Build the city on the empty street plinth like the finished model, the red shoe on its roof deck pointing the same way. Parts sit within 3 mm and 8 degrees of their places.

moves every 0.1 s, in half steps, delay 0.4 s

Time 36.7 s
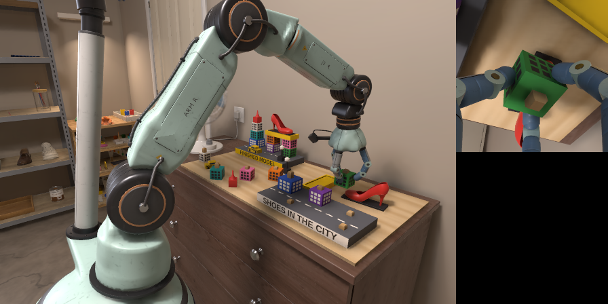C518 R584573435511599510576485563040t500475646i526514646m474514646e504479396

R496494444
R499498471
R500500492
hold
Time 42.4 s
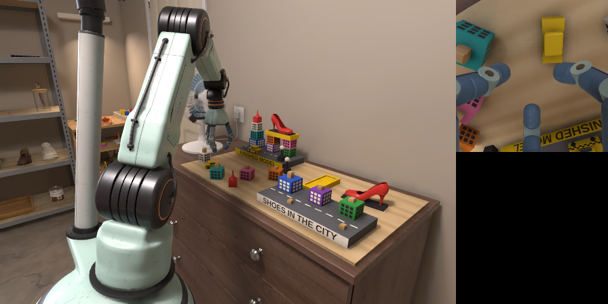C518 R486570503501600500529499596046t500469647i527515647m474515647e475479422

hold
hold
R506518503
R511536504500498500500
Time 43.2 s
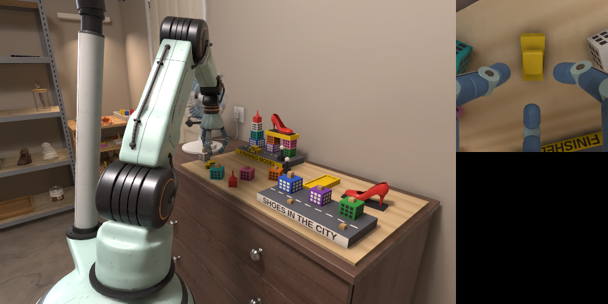C518 R483577507500600500525500597046t500469647i527515647m474515647e475483427

R500518500t500504500i497498499m502499499
Rt500504498i494495496m505497497
Rt500509495i488491493m511494494
Rt500513494i484488491m515491492
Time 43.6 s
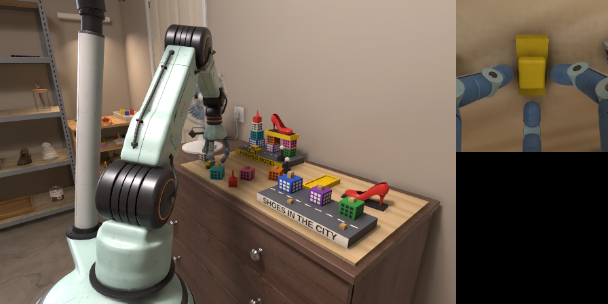C518 R485586508500600499524501597040t500472647i524514647m476514647e476486431

hold
hold
R500486500m512493494
R502466500502502500500
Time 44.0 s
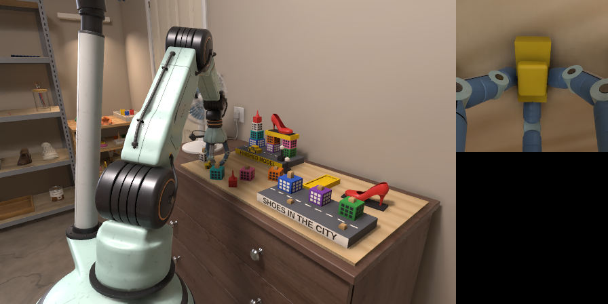C518 R485589508500600500524500597028t500477647i519512647m482511646e477487432

R505440493500512500500
R511422484500520500500
R520426469500524500500
R530446451498526500500t500512494i486487491m512494494
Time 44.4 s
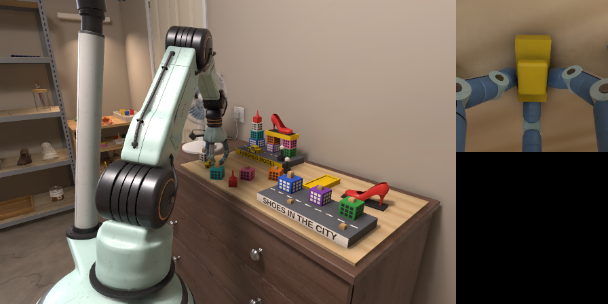C518 R485588508500600500525500597026t500478646i519512646m483509645e476487431

R541470435498528500500
R552484422498530500500
R557494413498530500500
R558498407498530500500
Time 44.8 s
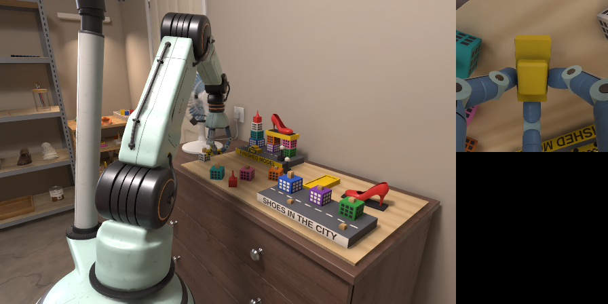C518 R489573503500600500539500592026t500478646i519512646m483509645e476481424

R561500406498528500500
R560500408498528498500i486488492m510494495
R560500408498528498500
R560500408498526500500
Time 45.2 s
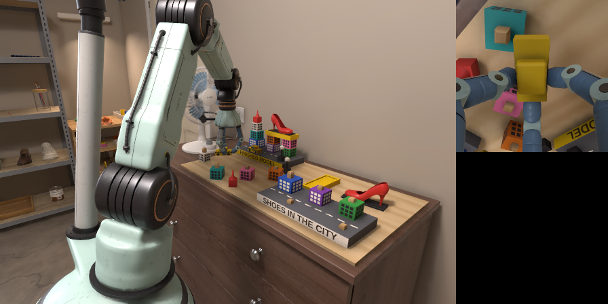C518 R500570485500600500559500581026t500478646i519511646m484510645e478474411

R558500407498526500500
R560500408498528500500
R560500408498528498500
R560500408498528498500i486487491
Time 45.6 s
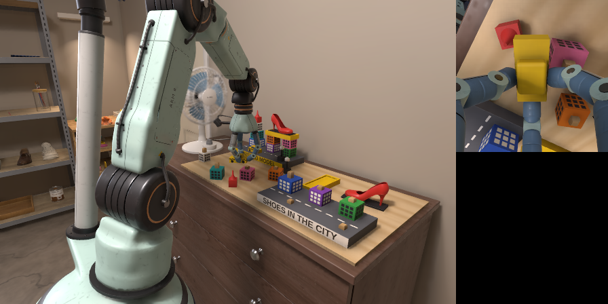C518 R513570465500600500574500567026t500478646i519511646m484509645e478469397

R561500406498528500500
R560500408498526500500
R560500410496526497500
R557500413496526497500
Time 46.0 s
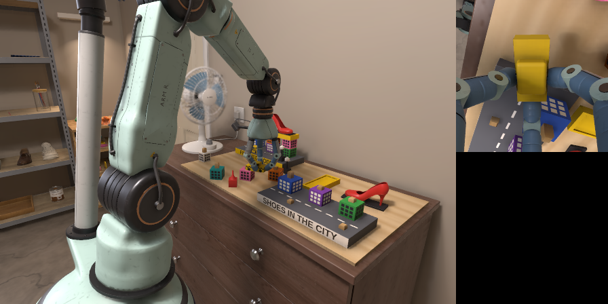C518 R526570444500600499587500550026t500478646i519511646m484509645e476466389

R548502428498524498500
R537508446498520498500
R525520464498516500500t501514494i486486492m509494496
R514530478498512500500
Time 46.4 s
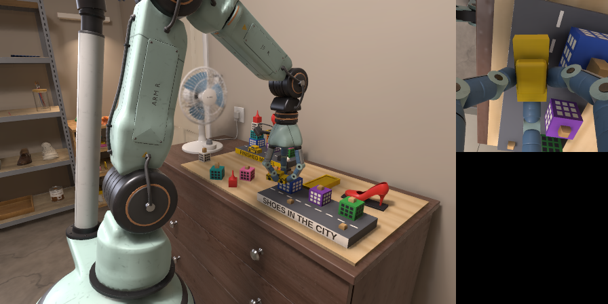C518 R539570424500600499595500531026t500477646i519511646m484509645e475465385

R508524491
R502508498
hold
hold
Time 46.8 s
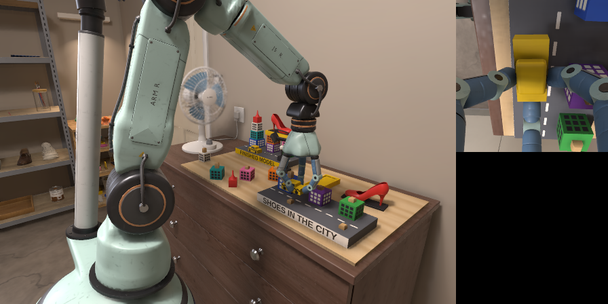C518 R546572414500600498598500518026t500477646i519511646m484509645e478465385

R494508509504504503500
R487518516507506505500t501513494i485486491m508495496
R489522514505504505500
R494520509504502503500
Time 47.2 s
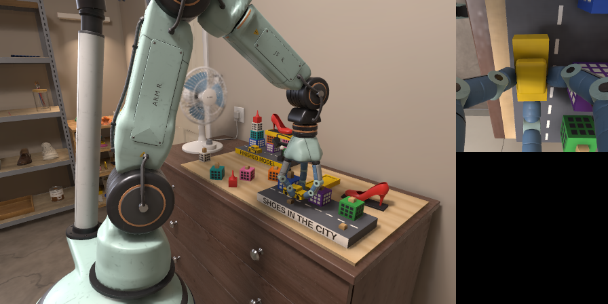C518 R547575413501600498599500516026t500478646i520510646m484509645e479466385

R497516504
R498514500
R500514500t501514494m507495497
R500514500
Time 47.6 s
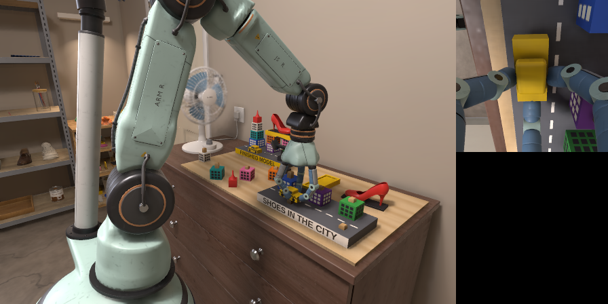C518 R545579415498600501599502513026t500477646i520510646m484509645e481467386

R500510500
hold
hold
R500500500t500507497i492493496m503497498
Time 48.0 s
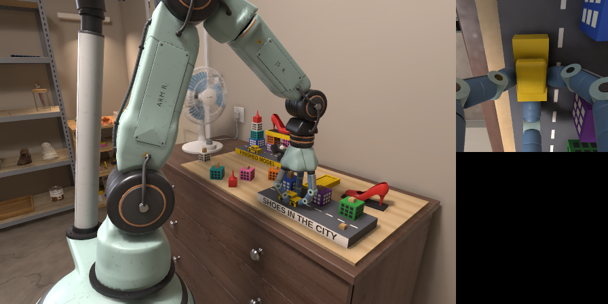C518 R545582416498600502599502513026t500478646i520510646m484509646e483467387

Rt500499500i499500500m501500500
Rt500498500i502501500m498501500
R500496500t500496500i504502500m497502500
R500478500t500495500i505502500m493504500
R500456502500502500500t500495500i504502500m493504500
R501436515500508500500t500498500i502502500m495503501
R504428531498512500500
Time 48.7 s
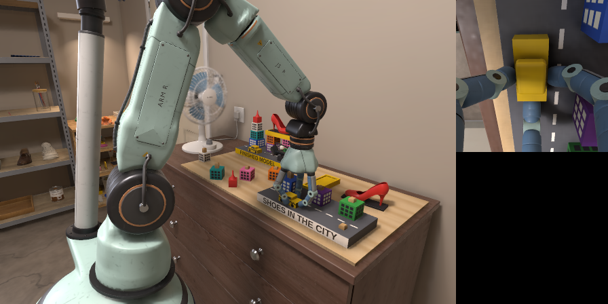C518 R545583415498600502599502513029t500475646i521512647m483510646e483467387

R507446558498516500500
R509466583500518500500
R510484596500518500500
R511492600500516500500
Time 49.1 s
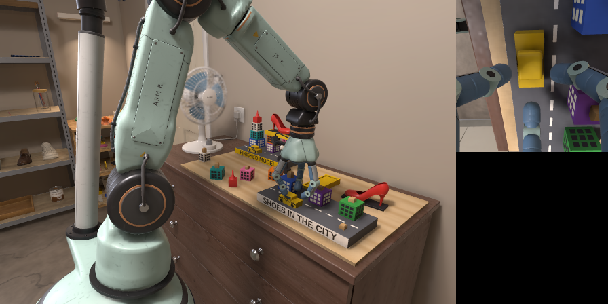C518 R545574417498600502599502510041t500470646i525514647m476514646e479466385

R511496602500516500500
R511496602500514500500
R511496602500514498500
R511496604500516498500
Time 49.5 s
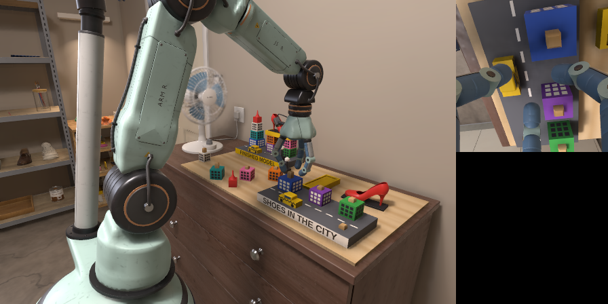C518 R546565430498600501600502499042t500471646i525514647m475514647e482467389

R511496602502516500500
R511496602502514500500
R511496602500514498500
R510500598500516498500
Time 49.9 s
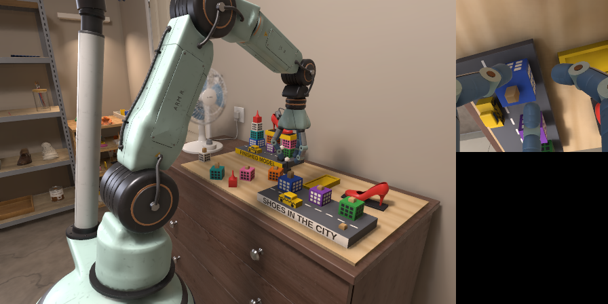C518 R549564455499600500599501486042t500471646i525514647m475514647e490473399

R509516583500516498500
R508532565500516498500
R505542538502512498500
R501542515502508500500
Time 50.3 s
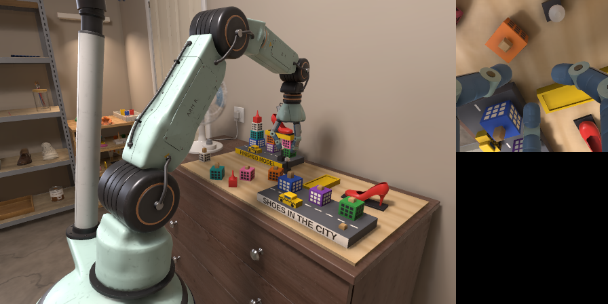C518 R551563478499600500597501474042t500471646i525514647m475514647e497482413

R499526504
hold
hold
hold
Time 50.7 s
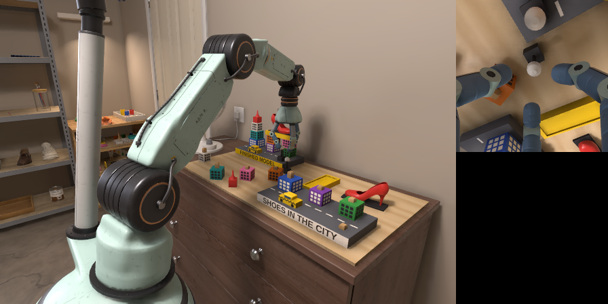C518 R553569492500600500593500463042t500471646i525514647m475514647e501492424

R503522494500502500500
R506544491
R505558493500502500500
R503562494500502498500t500505500i495497500m505497500
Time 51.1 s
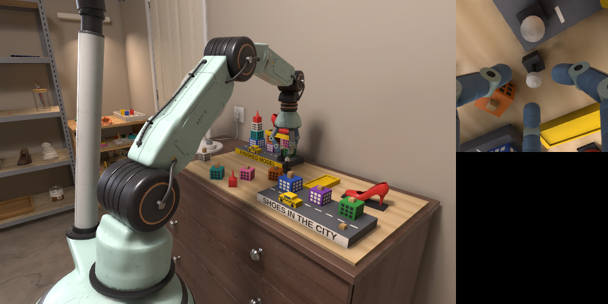C518 R553572493500600500592500462042t500471646i525514647m475514647e502493425

R501556496t500511500i490494500m511494500
R500540498t500511500i490494500m511494500
R500520500t500511501i490494500m509495500
Rt500501499i497498498m504497497
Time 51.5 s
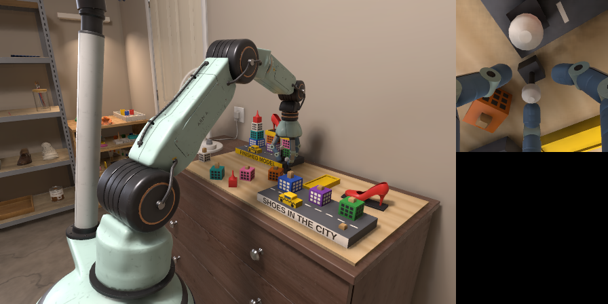C518 R554580491500600500592500461042t500471646i525514647m475514647e503495425

Rt500506496i493496495m509492493
Rt500511493i487493491m515488489
Rt500509495i490495494m512490493
Rt500507496i494498497m508492495
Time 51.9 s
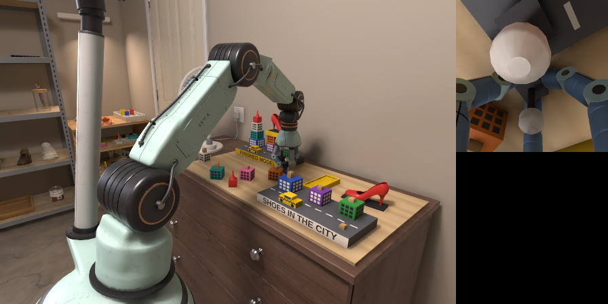C518 R554589491500600500592500460023t500480647i516509647m483511648e504497426

hold
Ri495498498
R502498500
R502486500
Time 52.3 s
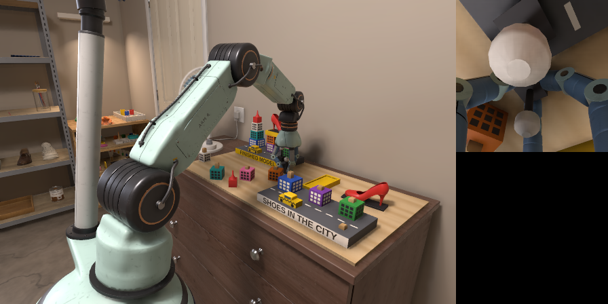C518 R554589491500600500592500460021t500479646i514508645m484510646e504497426

R500472498500498500500
R500454490500490500500
R502444478500480500500m508491495
R506456467500476500500
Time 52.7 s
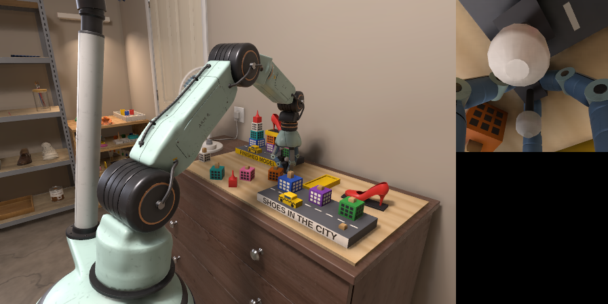C518 R554589491500600500592500460022t500479645i514508645m483510646e504497426

R508470457498474502500
R510480439498470502500
R513484421500468500500
R514482407500466500500t500508497m509490495
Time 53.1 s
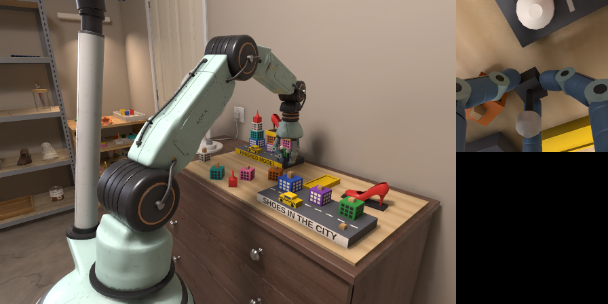C518 R554579488501600500595499470022t500479645i514508645m483510646e503493423

R517480401498464500500t500510496i493497496m510489493
R517480401498464500500t500511495i491496495m512488492
R517482401498464502500t500512495i491495495m513488492
R515482401498464502500i492496496
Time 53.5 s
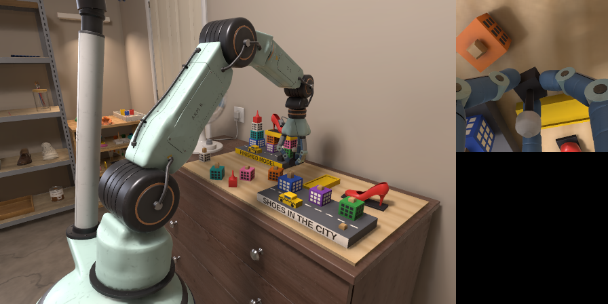C518 R557575473500600500600500492022t500479645i514508645m483510646e501485415

R517480401498464500500
R517480399498464500500
R517482399496464501500
R517482401496462501500
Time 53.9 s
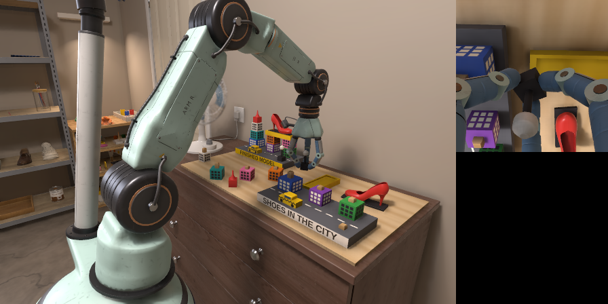C518 R561571451500600499598500520021t500479645i513508644m483509646e497477403

R517480401498462500500
R515480401498464500500
R514482403498464502500i493496497m513487492
R515486409496464501500
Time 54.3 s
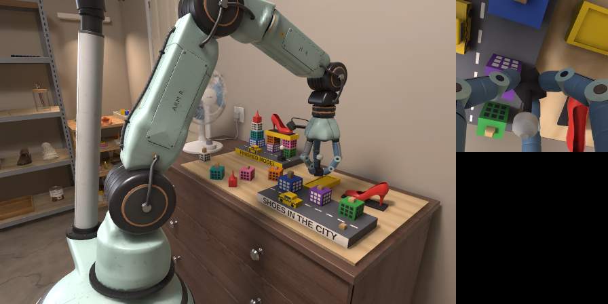C518 R564567432501600499591500542021t500479645i514508644m483509646e493472394

R513490419496464499500
R510500437498466500500
R509512451498470502500
R508534457498470502500
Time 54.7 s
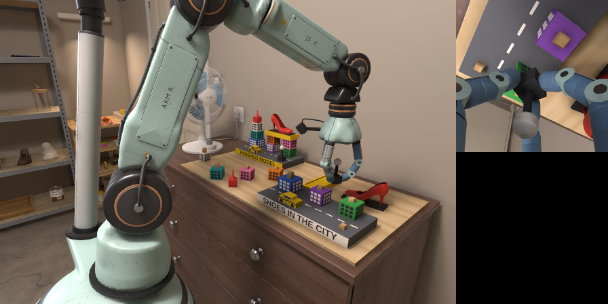C518 R567563410501600498575501566021t500479645i514508644m483509646e489469387

R508552461498470500500t500511495i497498499m511489493
R503556476498474500500t500510496i499499500m509489494
R500548490498482500500t500511495i497498499m511488493
R500530498498490500500t500510496i498498499m510489494
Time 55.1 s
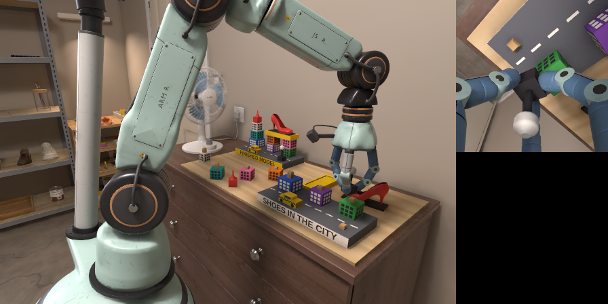C518 R570563395501600497556502583021t500479645i514508644m483509646e489469384

Ri499499499m509490494
hold
hold
R486506497504498501500
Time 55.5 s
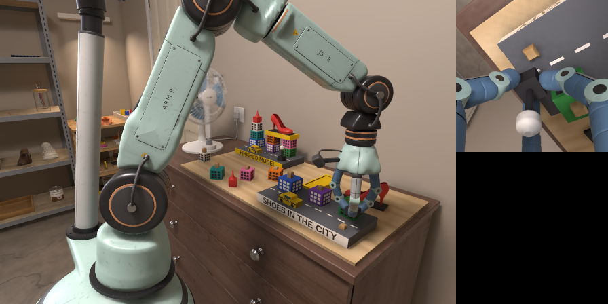C518 R571575389501600496539503592022t500479645i515508645m483509646e494471384

R472514495506496501500
R474518495504496501500
R486520499
R496518499
R500514500
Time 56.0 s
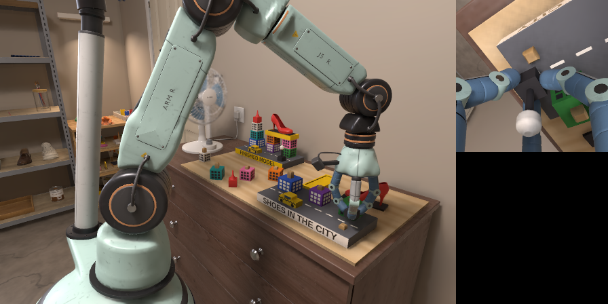C518 R570575390501600496538503593022t500479646i515508645m483509646e494471384

R500514500
R500516500
R500510500
hold
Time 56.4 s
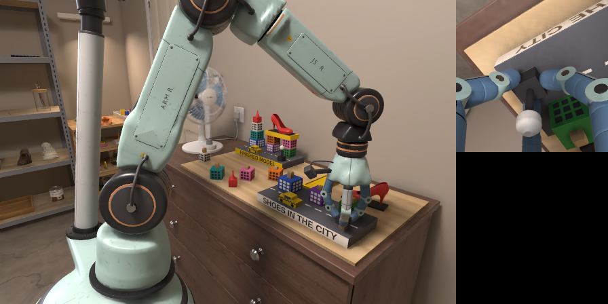C518 R566580389501600499536501593022t500479646i515508645m483509646e493470384

Rt500511495i497499499m509489494
hold
Rt500508496i498499499m508492495
R500500500t500503499i500499500m503497499
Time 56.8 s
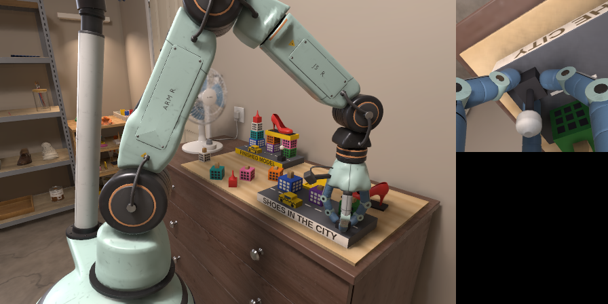C518 R566583389501600499536501593022t500479646i515508645m483509646e494471384

Rt500499500i501500500m499500500
Rt500497500i503502500m497501500
R500496500t500496500i504502500m497501500
R500476500
R497456504500498500500t500495500i507504500m495503500
R484448517t500485501i515509501m486508500
R469452535500496502500i515509501m486508500
R453470556
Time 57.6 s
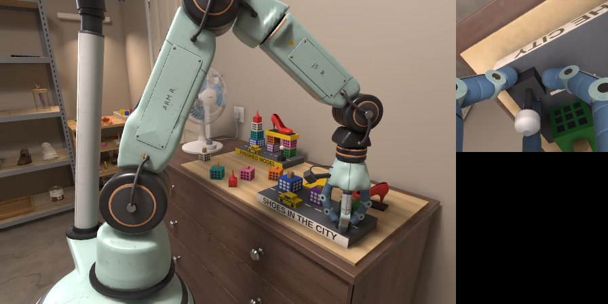C518 R566582389501600499536501593029t500475646i518510645m480511646e494471384

R439488572502496500500m495503500
R432496581502496500500i502502500
R430498580
R430498580500496502500
